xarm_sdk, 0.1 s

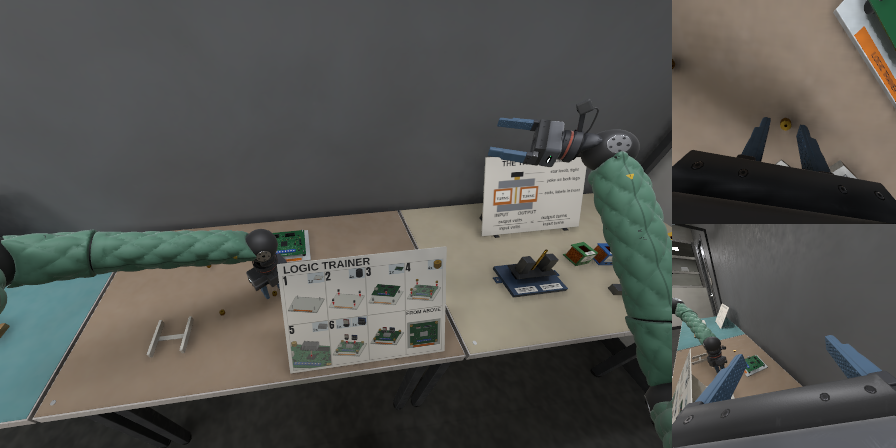R 793 -369 477, 46 89 -7, 87 -43 23, 110. L 633 221 29, 0 0 -100, 68 -73 0, 38. Base. Camera 146 2 766, 74 3 -67, 4 -100 0
right.set_servo_cartesian([792.7, -369.5, 476.9, 106.8, -75.9, 136.2])
right.set_gripper_position(850)
left.set_servo_cartesian([633.2, 221.4, 29.0, 180.0, 0.0, 43.0])
left.set_gripper_position(292)
base.move(0.0, 0.0, 0.0)

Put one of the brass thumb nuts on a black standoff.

right.set_servo_cartesian([793.1, -369.5, 476.7, 106.7, -75.9, 136.3])
left.set_servo_cartesian([635.3, 221.9, 18.8, 180.0, 0.0, 43.0])
